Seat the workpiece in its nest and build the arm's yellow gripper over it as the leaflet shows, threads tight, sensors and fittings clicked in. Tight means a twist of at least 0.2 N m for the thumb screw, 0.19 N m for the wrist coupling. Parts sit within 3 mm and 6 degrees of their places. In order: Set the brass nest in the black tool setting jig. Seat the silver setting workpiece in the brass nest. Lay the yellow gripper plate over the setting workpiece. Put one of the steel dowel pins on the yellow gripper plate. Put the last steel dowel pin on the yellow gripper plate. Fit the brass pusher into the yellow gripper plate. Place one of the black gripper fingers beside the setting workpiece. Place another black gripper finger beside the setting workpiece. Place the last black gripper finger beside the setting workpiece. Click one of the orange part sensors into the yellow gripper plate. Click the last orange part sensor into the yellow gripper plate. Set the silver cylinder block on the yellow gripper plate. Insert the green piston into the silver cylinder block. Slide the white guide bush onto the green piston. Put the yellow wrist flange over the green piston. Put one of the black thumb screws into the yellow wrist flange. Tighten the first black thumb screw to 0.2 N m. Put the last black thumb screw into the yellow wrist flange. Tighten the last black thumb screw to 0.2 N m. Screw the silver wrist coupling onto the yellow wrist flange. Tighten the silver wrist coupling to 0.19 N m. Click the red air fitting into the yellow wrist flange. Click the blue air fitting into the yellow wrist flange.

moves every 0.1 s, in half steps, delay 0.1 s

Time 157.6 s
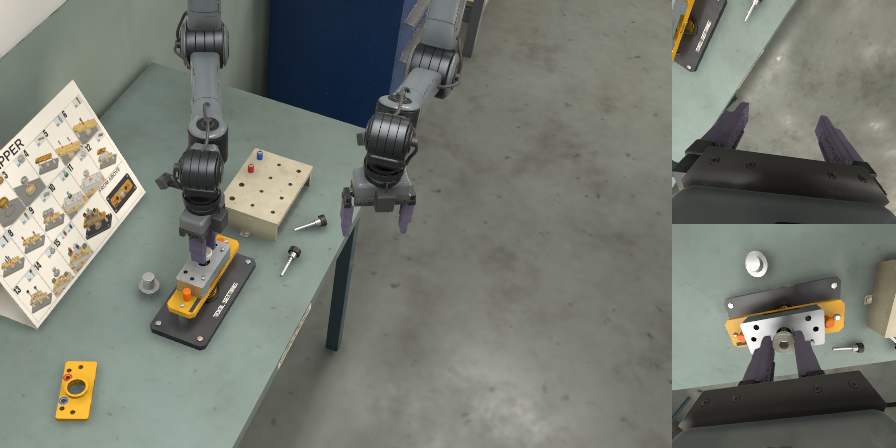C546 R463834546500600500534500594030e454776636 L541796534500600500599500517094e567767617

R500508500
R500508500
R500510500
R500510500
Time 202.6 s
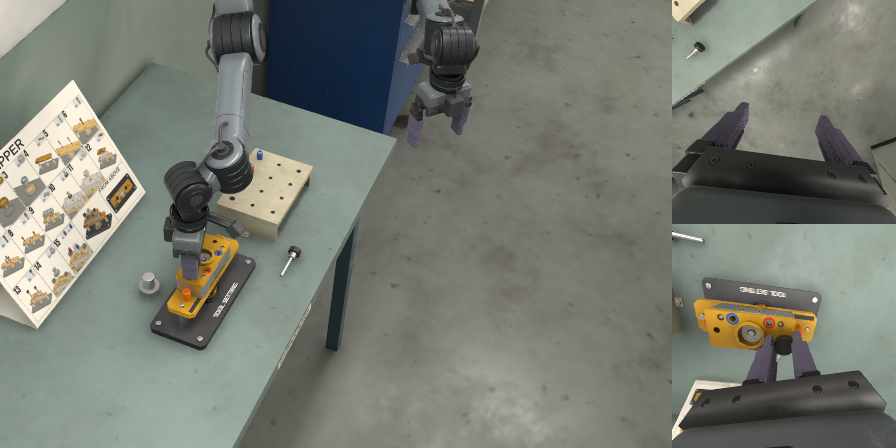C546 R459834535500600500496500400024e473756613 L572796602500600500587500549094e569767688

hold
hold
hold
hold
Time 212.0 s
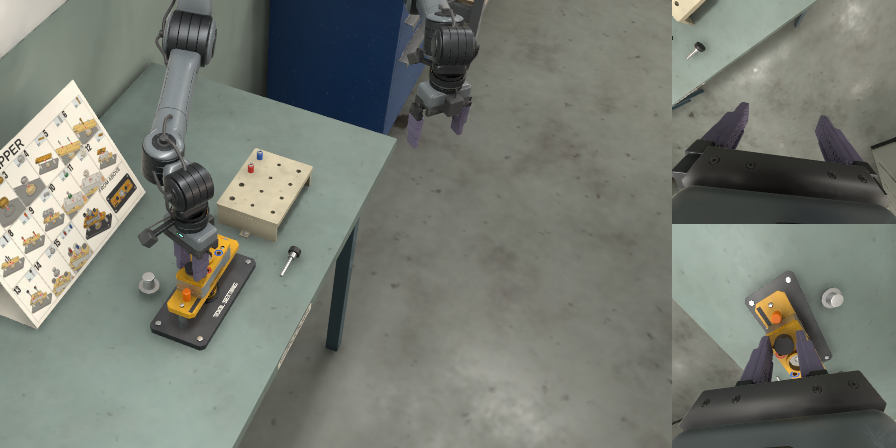C546 R459834535500600500414500551034e448760617 L572796602500600500587500549094e569767688

hold
R502502501500500500466
hold
hold
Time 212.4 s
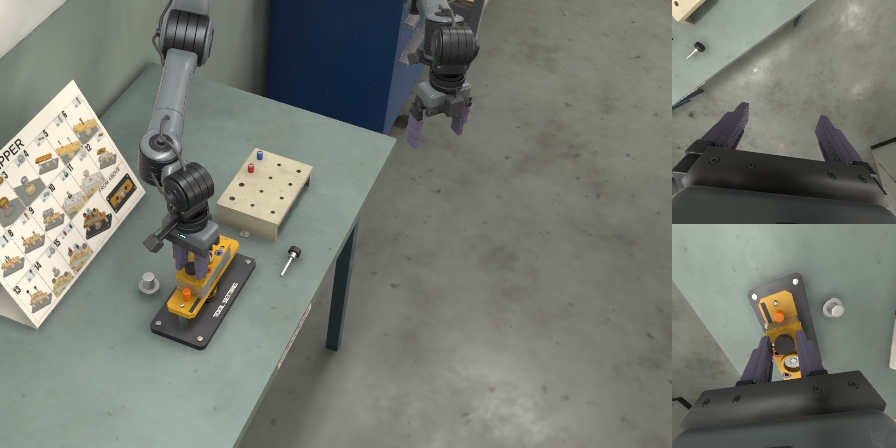C546 R459834535500600500412500547034e448760617 L572796602500600500587500549094e569767688

hold
hold
hold
R500500500500504500500
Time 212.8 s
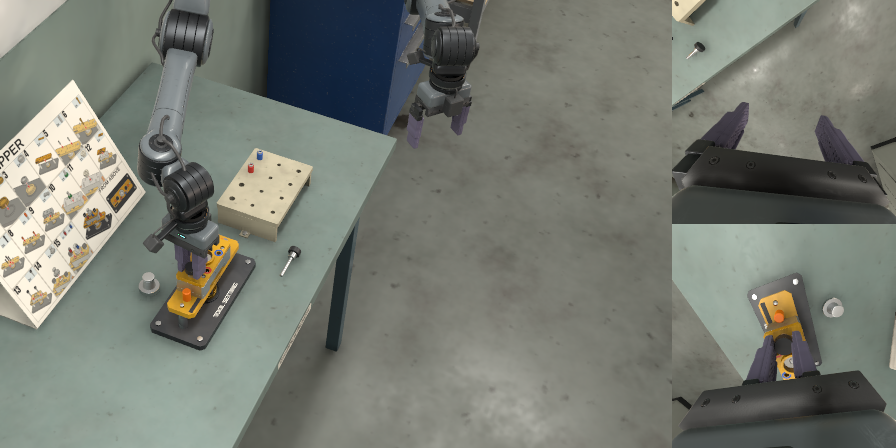C546 R459834535500600500412500547024e448760617 L572796602500600500587500549094e569767688

R500500500500536500500
R500500500500576500500
R500500500500594500500
R500500500500600500500
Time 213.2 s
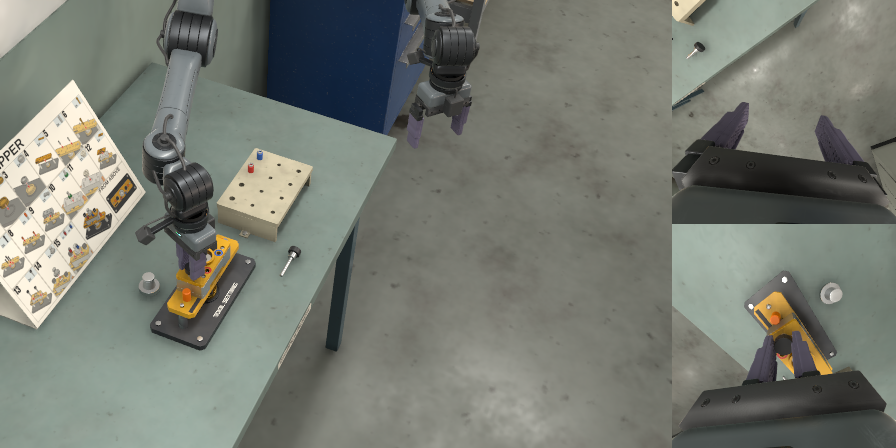C546 R459834535500600500443500582024e451762620 L572796602500600500587500549094e569767688

R501500498500600500500
R501500498498600499500
R500500500498600499500
R501500498498600499500
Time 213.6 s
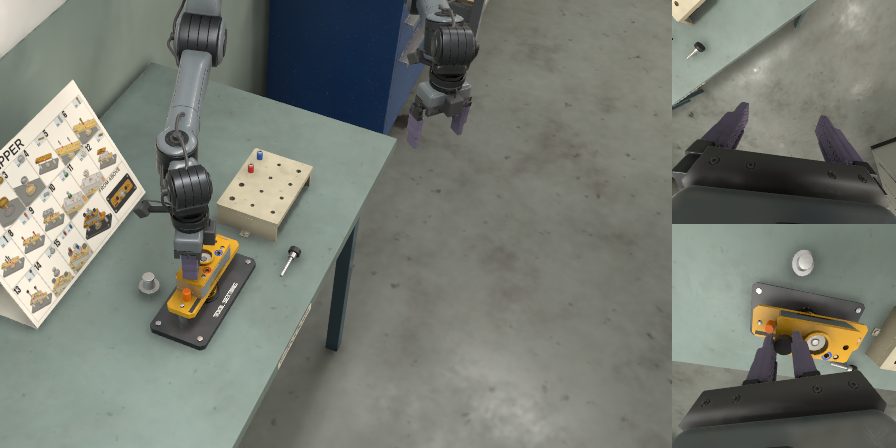C546 R459834535500600500517500599024e455764623 L572796602500600500587500549094e569767688

R501500498500600500500
R501500498500600500500
R501500498498600499500
R501500498498600499500
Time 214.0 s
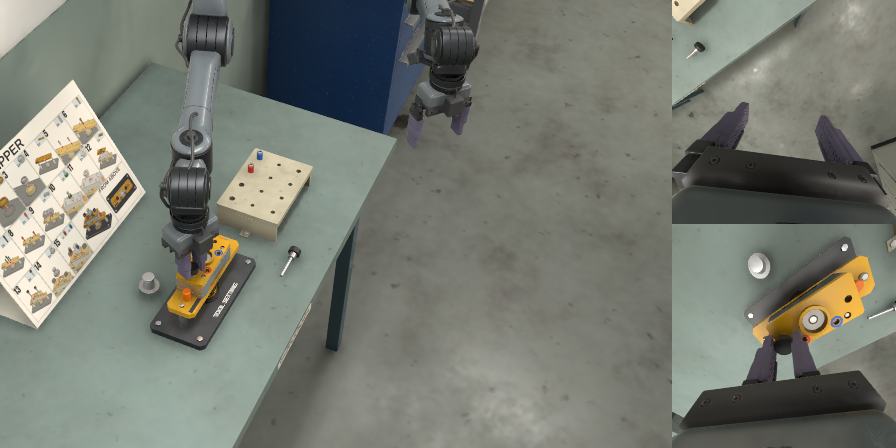C546 R459834535500600500581500558024e458765624 L572796602500600500587500549094e569767688

R500500497500598500500
R500500497500598500500
R500500497498600499500
R500500497498598499500e525490484
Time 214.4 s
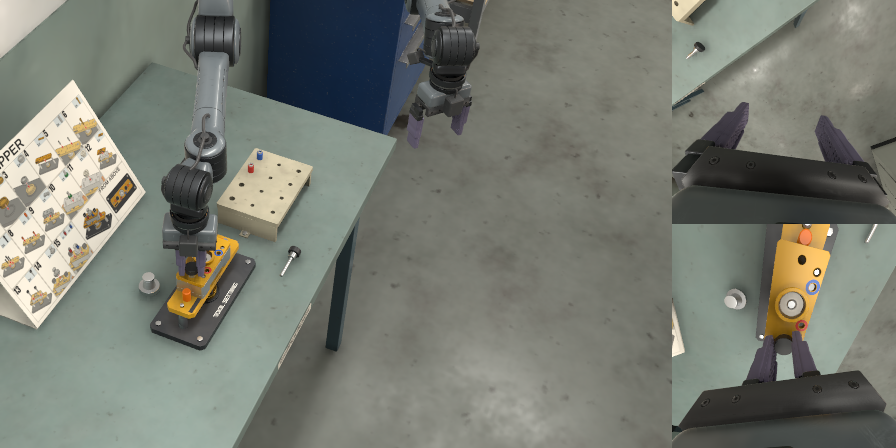C546 R459834535500600500599500484024e462764623 L572796602500600500587500549094e569767688

R500500497500598500500
R500500497500600500500
R500500497498600499500
R500500497498598499500
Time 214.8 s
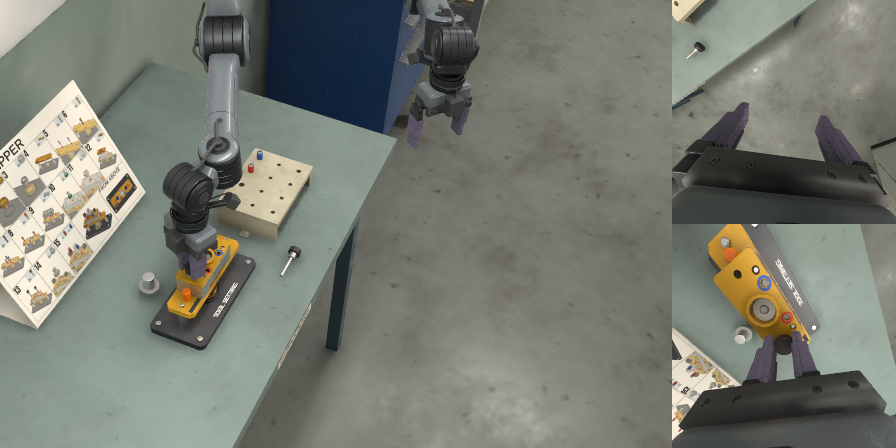C546 R459834535500600500560500420024e467761618 L572796602500600500587500549094e569767688

R498500499500598500500
R498500499500596500500
R498500499500564500500
R498500499499524502500
